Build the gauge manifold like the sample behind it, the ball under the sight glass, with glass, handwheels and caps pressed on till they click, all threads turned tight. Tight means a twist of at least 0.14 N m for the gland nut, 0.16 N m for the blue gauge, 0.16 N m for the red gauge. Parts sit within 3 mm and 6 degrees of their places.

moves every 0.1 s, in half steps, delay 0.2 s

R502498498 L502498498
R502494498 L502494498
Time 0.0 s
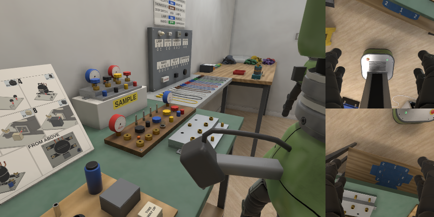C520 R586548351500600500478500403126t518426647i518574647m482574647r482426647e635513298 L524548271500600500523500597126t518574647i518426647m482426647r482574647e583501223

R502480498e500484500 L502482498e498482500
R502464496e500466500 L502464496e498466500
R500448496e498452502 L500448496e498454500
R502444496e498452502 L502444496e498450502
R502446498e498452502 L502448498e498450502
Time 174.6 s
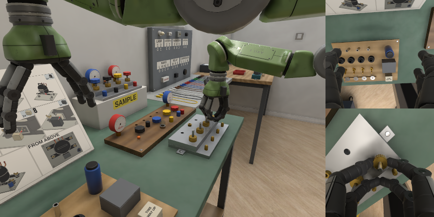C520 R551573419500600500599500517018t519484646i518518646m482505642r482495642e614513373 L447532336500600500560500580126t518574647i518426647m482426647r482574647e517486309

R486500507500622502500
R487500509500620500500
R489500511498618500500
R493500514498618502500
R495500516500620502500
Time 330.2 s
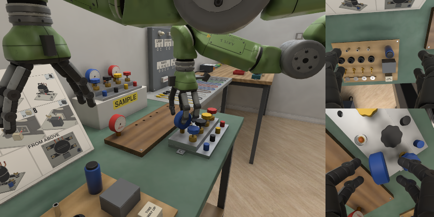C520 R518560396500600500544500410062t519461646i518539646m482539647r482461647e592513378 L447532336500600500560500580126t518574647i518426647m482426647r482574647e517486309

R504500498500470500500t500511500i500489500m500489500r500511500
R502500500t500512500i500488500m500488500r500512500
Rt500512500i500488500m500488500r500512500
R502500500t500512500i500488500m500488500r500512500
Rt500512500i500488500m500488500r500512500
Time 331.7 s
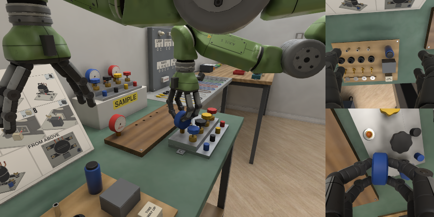C520 R518561396500600500559500419020t519483645i518519645m482517645r482481646e592512378 L447532336500600500560500580126t518574647i518426647m482426647r482574647e517486309

R502498500500616500500
R502498500500618500500
R502498500500618500500
R502498500500618502500
R502498500500618502500
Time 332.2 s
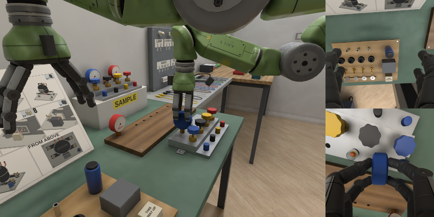C520 R518561396500600500465500406020t519483645i518519645m482517645r482481646e592514378 L446532336500600500560500580126t518574647i518426647m482426647r482574647e517486309

R502498500500618500500
R502498500500618500500
R502498500500618500500
R502498500500618502500
R502498500500618502500
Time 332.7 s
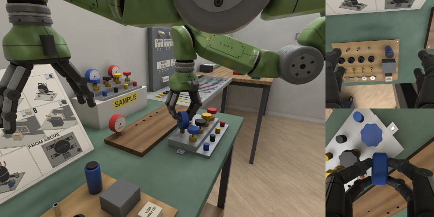C520 R518561396500600500402500483020t519483645i518519645m482517645r482481646e591516378 L447532336500600500560500580126t518574647i518426647m482426647r482574647e517486309

R502498500500620500500
R502498500500608500500
R502498500500590500500
R502498500500562500500
R502498500500530500500
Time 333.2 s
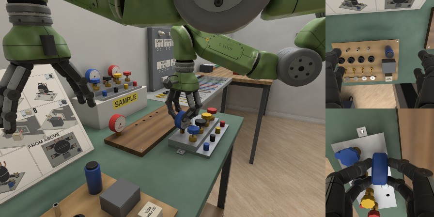C520 R518561396501600500432500573020t519483645i518519645m482517645r482481646e591518378 L447532336500600500560500580126t518574647i518426647m482426647r482574647e517486309

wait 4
R502500500
hold
hold
Rt500513495i500480492m500481492r500522491
Rt500504499i500493498m500493498r500508498
Rt500499500i500501500m500501500r500499500
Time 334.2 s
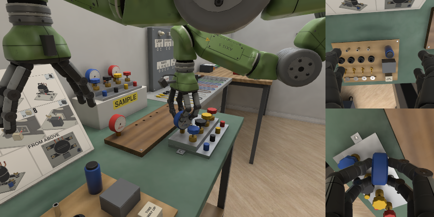C520 R518561396501600500448500585021t519482645i518520645m482517645r482480646e590518379 L447532336500600500560500580126t518574647i518426647m482426647r482574647e517486309

Rt500499500i500501500m500501500r500499500
Rt500499500i500501500m500502500r500499500
Rt500498500i500502500m500502500r500499500
Rt500494500i500506500m500507500r500495500
Rt500487501i500512501m500513501r500487500
Rt500483501i500516501m500517501r500485500
Rm500514501
Rr500494500
hold
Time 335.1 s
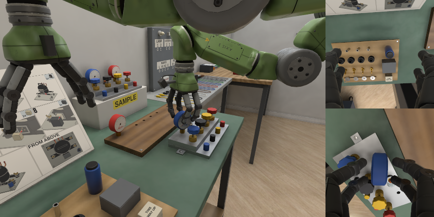C520 R518561396501600500448500585048t519468646i518532647m482530646r482467646e590518379 L446532336500600500560500580126t518574647i518426647m482426647r482574647e517486309

R502500500500496500500
R502498500500472500500
R502496500500442502500
R504496498500412502500
R502498500500392500500
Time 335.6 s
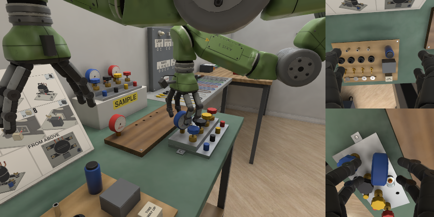C520 R518561396501600500442500581061t519462646i518539647m482538646r482462646e590518379 L447532336500600500560500580126t518574647i518426647m482426647r482574647e517486309

R502498500500382500500
R502498500500380500500
R502498500500380500500
R502500498500380500500
R502498500500380500500
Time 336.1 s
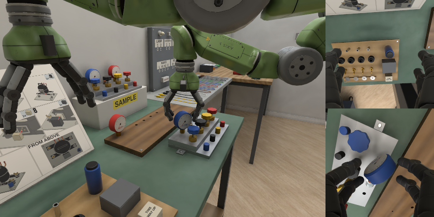C520 R518561396500600500400500503061t519461646i518539647m482539646r482462646e591517378 L447532336500600500560500580126t518574647i518426647m482426647r482574647e517486309

R504498500502380500500
R504498500500380500500
R502498498500378500500
R502500500500380500500
R502500500500380502500
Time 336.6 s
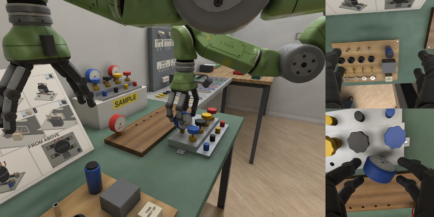C520 R518561396500600500449500414061t519461646i518539647m482539646r482462646e591515378 L447532336500600500560500580126t518574647i518426647m482426647r482574647e517486309

R502498500500380500500
R502498500500380500500
R502498500500380500500
R502498500500380502500
R502498500500378502500
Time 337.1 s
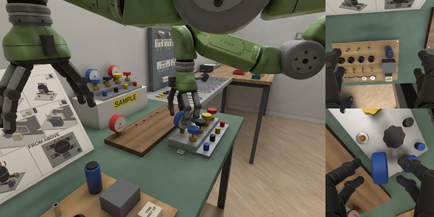C520 R518561396500600500550500413061t519461646i518539647m482539646r482462646e592513378 L447532336500600500560500580126t518574647i518426647m482426647r482574647e517486309

R504498500502380500500
R504498500502380500500
R502500498500380500500
R502500498500380500500
R502498500500380500500
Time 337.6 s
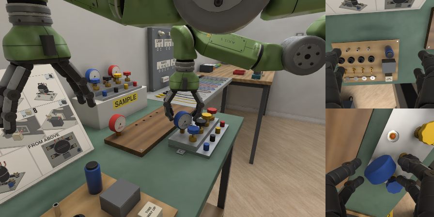C520 R518561396500600500600500502061t519461646i518539647m482539646r482462646e592510378 L447532336500600500560500580126t518574647i518426647m482426647r482574647e517486309

R502498500500380500500
R502498500500380500500
R502498500500380502500
R504498500500382500500
R504500500500398500500
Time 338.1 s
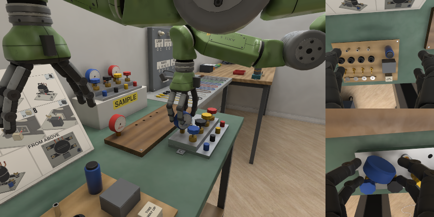C520 R518561396501600500547500588061t519461646i518539647m482539646r482462646e592507378 L447532336500600500560500580126t518574647i518426647m482426647r482574647e517486309

R502498500500420500500t500503500i500497500m500497500r500503500
R502500500500454500500t500508500i500492500m500492500r500508500e500486500 Le498502502
Rt500512500i500488500m500488500r500512500
Rt500512500i500488500m500488500r500512500
Rt500512500i500488500m500488500r500512500
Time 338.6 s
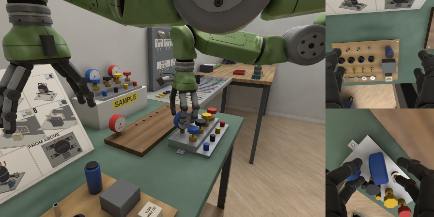C520 R518561396501600500471500596055t519465646i518536647m482536646r482464646e593504378 L447532336500600500560500580126t518574647i518426647m482426647r482574647e517487309

R502500500t500512500i500488500m500488500r500512500
Rt499500500i500488500m500488500r500511500
Rt499507497i500491496m500491496r500508497
Rt500515493i500482491m500481491r500518491
Rt500522490i500474485m500472485r500528484
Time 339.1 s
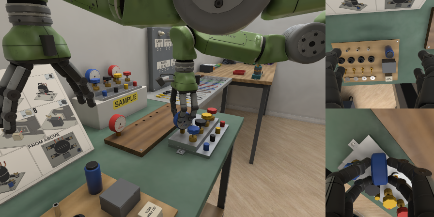C520 R518561396501600500470500595023t519479647i518519647m482520647r482481647e593503378 L447532336500600500560500580126t518574647i518426647m482426647r482574647e517487309

Ri500475487r500527486
R502496500500504502500m500473487
R502498500500528502500r500526487
R502498500500558500500
R502498500500588500500
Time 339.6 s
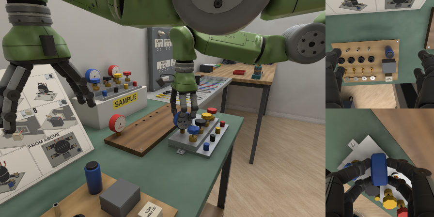C520 R518561396500600500471500596020t518481645i518517645m482518645r482482645e593503378 L446532336500600500560500580126t518574647i518426647m482426647r482574647e517487309

R502498500500610500500
R502498500500620500500
R502498500500622500500
R502498500500622500500
R502498498500622500500
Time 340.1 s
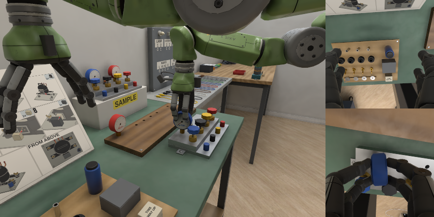C520 R518561396501600500546500589020t518481645i518517645m482518645r482483645e593506378 L447532336500600500560500580126t518574647i518426647m482426647r482574647e517487309

R502498498500622502500
R502498498500622502500
R502498500500622500500
R502498500500622500500
R502498498500624500500
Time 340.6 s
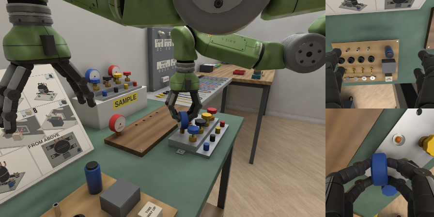C520 R518561396500600500600500501020t518481645i518517645m482518645r482483645e593509378 L447532336500600500560500580126t518574647i518426647m482426647r482574647e517487309

R500498500500622500500
R500498500500622500500
R500498500500622500500
R500498500500622500500
R500498500500622500500
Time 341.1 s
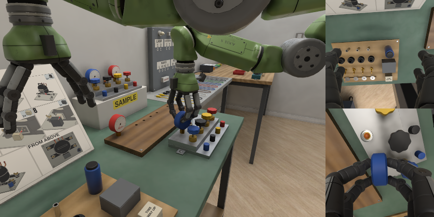C520 R518562396500600500549500413020t518481645i518517645m482519645r482483645e592512378 L447532336500600500560500580126t518574647i518426647m482426647r482574647e517487309

R500498500500622502500
R500498500500624502500
R502498500500624500500
R502498500500622500500
R502498500500622500500
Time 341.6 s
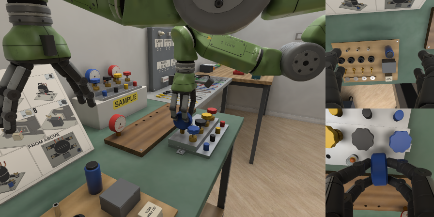C520 R518562396500600500446500416020t518481645i518517645m482518645r482483645e592515378 L447532336500600500560500580126t518574647i518426647m482426647r482574647e517487309

R502498502500622500500
R502498502500622500500
R502498500500620500500
R502498500500604500500
R502498502500582502500t501519492i499475488m499472486r499526487
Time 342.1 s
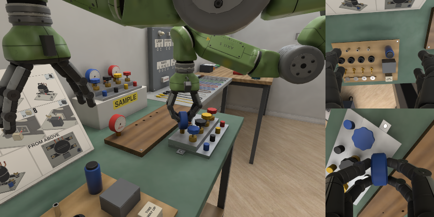C520 R518562396501600500400500508020t518481645i518517645m482518645r482483645e591516378 L446532336500600500560500580126t518574647i518426647m482426647r482574647e517487309

R502498500500548502500
Ri499476489m499472486r499525488
hold
hold
Rt500510496i499488495m499484494r499513495
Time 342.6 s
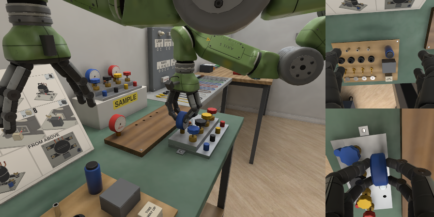C520 R518562396500600500421500561020t518480645i518516645m482520645r482484645e591517378 L447532336500600500560500580126t518574647i518426647m482426647r482574647e517487309

R502496500t500499500i500499500m500500501r500501500
Ri500501500m500501500r500499500
Rt500499500i500501500m500501500r500499500
Rt500499500i500502500m500502500r500499500
Rt500498500i500502500m500502500r500498500
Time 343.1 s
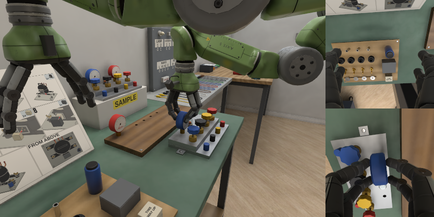C520 R518561396500600500421500561024t518478646i518518645m482522646r482481646e591517378 L446532336500600500560500580126t518574647i518426647m482426647r482574647e517487309

Rt500494500i500508500m500506500r500492500
Rt500494500i500509500r500492500
Rt500497500i500508501r500493501
Rm500502500
R504496500t500500501
R504476500
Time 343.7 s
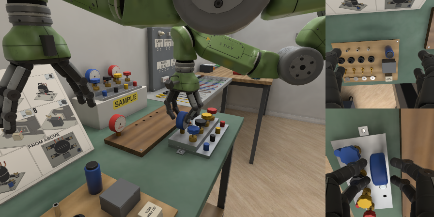C520 R518561396500600500421500562039t518471646i518527646m482528646r482473646e591517378 L446532336500600500560500580126t518574647i518426647m482426647r482574647e517487309

R502454500500498500500r500499500
R494432500500488500500
R484424501500472500500
R466434502500442498500
R452452503500416498500
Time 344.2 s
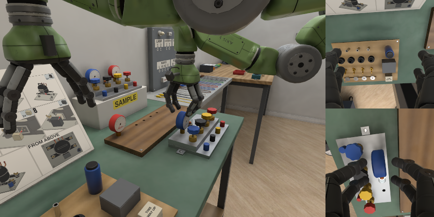C520 R518553396500600500420500559041t518471647i518528646m482528646r482471646e589515379 L447532336500600500560500580126t518574647i518426647m482426647r482574647e517487309

R442468502500400500500
R438476502500394500500
R440482502500394500500
R442482502500394502500
R442480502500396502500
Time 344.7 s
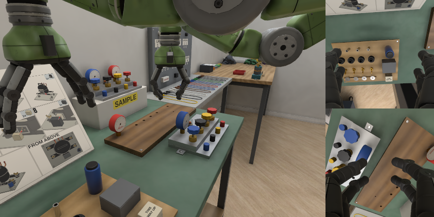C520 R505542397501600500400501492041t518471647i518528646m482528646r482471646e576504381 L446532336500600500560500580126t518574647i518426647m482426647r482574647e517487309

R442480502500396502500
R440480502500394502500
R440480504500394502500
R442480504500396502500
R442480504500396502500
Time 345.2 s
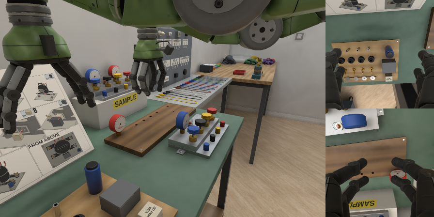C520 R489537397501600500447500415041t518471647i518528646m482528646r482471646e562494383 L447532336500600500560500580126t518574647i518426647m482426647r482574647e517487309

R442482502500394502500
R442480502500394502500
R442480502500396502500
R444482503500402502500
R456490501500420504500
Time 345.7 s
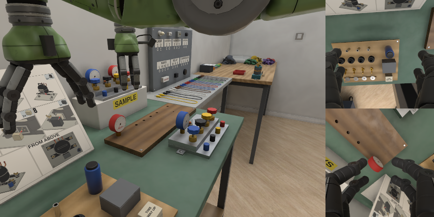C520 R473533398501600500536499407041t518471647i518528646m482528646r482471646e548480384 L446532336500600500560500580126t518574647i518426647m482426647r482574647e517487309

R468498502500440504500
R486502503502466502500
R498498502
hold
hold
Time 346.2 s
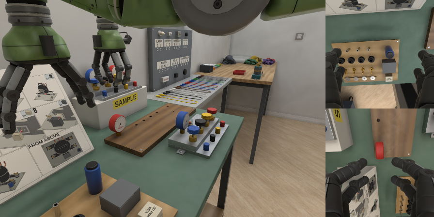C520 R462531398500600500584499447041t518471647i518528646m482528646r482471646e538466385 L446532336500600500560500580126t518574647i518426647m482426647r482574647e517487309

hold
hold
R506498500
hold
hold
L504498500
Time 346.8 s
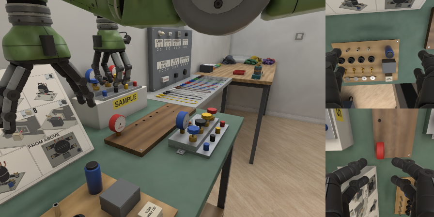C520 R462531398500600500585500447041t518471647i518528646m482528646r482471646e539467385 L446532336500600500560500580126t518574647i518426647m482426647r482574647e517487309

R506508500e498506504 L504506500e496508502
R506522500e498520504 L504520500e496522502
R506538500e498534504 L504538500e496538502
R504548500e498540502 L502550500e496548502
R504554500e496544502 L502554500e496550502
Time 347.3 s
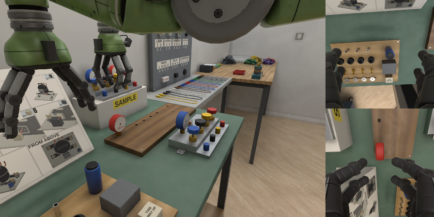C520 R462535398500600500585500447041t518471647i518528646m482528646r482471646e539469385 L447535336500600500560500580126t518574647i518426647m482426647r482574647e517489309

R504548500e498546502 L502548500e496548502
R504546500e498546502 L504546500e498548502
R504546500e498546502 L504546500e496550502
R506546500e498546502 L504546500e496550502
R504540500e498544502 L504542500e496546502
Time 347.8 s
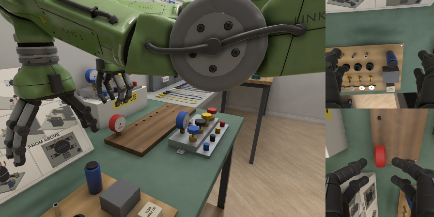C520 R462548398500600500585500447041t518471647i518528646m482528646r482471646e539481385 L446548336500600500560500580126t518574647i518426647m482426647r482574647e517501308

R504532500e498538502 L504532500e496538502
R504516500e498524502 L504518500e496524502
Re496508502
hold
hold
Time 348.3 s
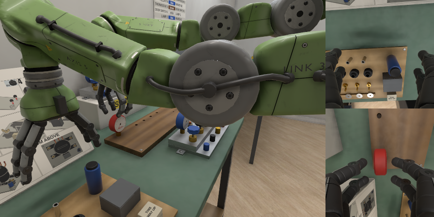C520 R462556399500600500585500447041t518471647i518528646m482528646r482471646e539492385 L446557336500600500560500580126t518574647i518426647m482426647r482574647e517512309

L502498500
hold
R506508500
R506518500
R506524498
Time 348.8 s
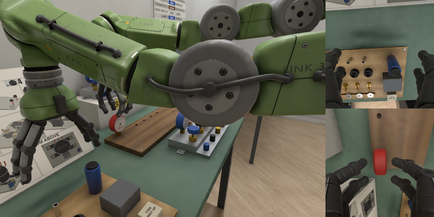C520 R462556399500600500585500447041t518471647i518528646m482528646r482471646e539492385 L446557336500600500560500580126t518574647i518426647m482426647r482574647e517512309

R504524498
R504522500
R506522500t500502499i500499500r500501500
R506516500t500507499i500494500m500494500r500506500
Rt500512500i500488500m500489500r500512500
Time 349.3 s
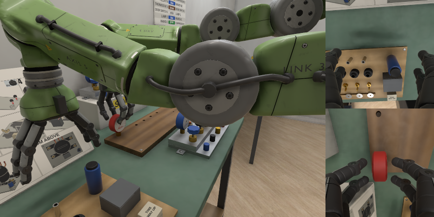C520 R462562398500600500585500447041t518471647i518528646m482528646r482471646e539494385 L446557336500600500560500580126t518574647i518426647m482426647r482574647e517512309

R504500500t500511500i500488500m500489500r500512500
Ri500492500m500492500
Rt500506497i500489496m500490496r500510496
Rt500515493i500477489m500479490r500521490
Rt500522489i500468483m500470484r500530484
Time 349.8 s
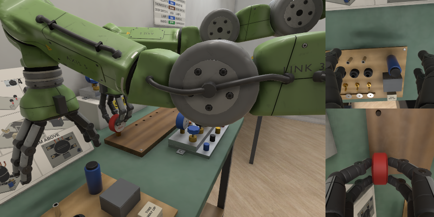C520 R462564398500600500585500447022t518481647i518520647m482520647r482481647e539495385 L446557336500600500560500580126t518574647i518426647m482426647r482574647e517512309

Ri500470485m500471486
hold
R504490500r500529486 L504492500
R504478500e496472504 L504478500e496480502
R504460500e496454504 L504462500e496462502
R504444500e498444502 L504446498e496448502
